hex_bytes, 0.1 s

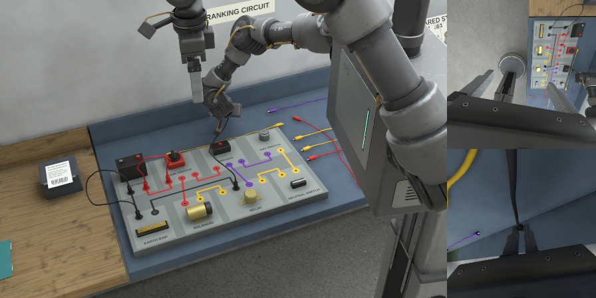R -37 1090 1566, 11 65 75, -99 -1 15, 12. L -87 546 904, 0 100 0, -12 0 99, 110. Base. Camera 1135, -3 63 78, 100 5 0

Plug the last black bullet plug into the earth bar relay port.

7F178F6B47D488481DFFF800800800800800800000800800800
